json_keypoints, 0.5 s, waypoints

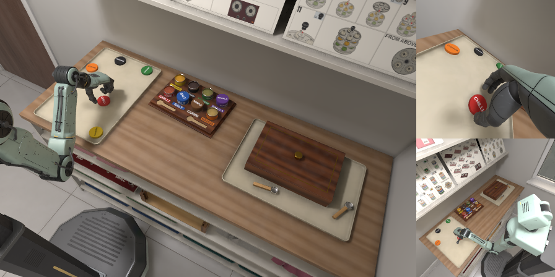R 562 106 51, 0 0 -100, 99 -14 0, 64, tips 20 15 149, 31 98 150, 8 98 150, -13 48 80. Base. Camera -111 -641 1075, 53 17 -83, 38 -92 5
{"arm": {"points": [562.0, 105.2, 171.5, 520.3, 111.8, 51.5, 603.5, 99.7, 51.4], "thumb": [19.6, 14.6, 148.9], "index": [31.0, 97.9, 150.1], "middle": [8.4, 97.7, 149.7], "ring": [-13.3, 48.4, 79.7]}, "base": [0.0, 0.0, 0.000]}

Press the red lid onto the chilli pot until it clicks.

{"arm": {"points": [561.3, 105.5, 147.4, 520.7, 111.9, 27.5, 601.9, 100.1, 27.4], "thumb": [19.6, 15.6, 148.9], "index": [31.0, 95.9, 150.1], "middle": [8.4, 95.7, 149.7], "ring": [-13.3, 48.4, 79.8]}}
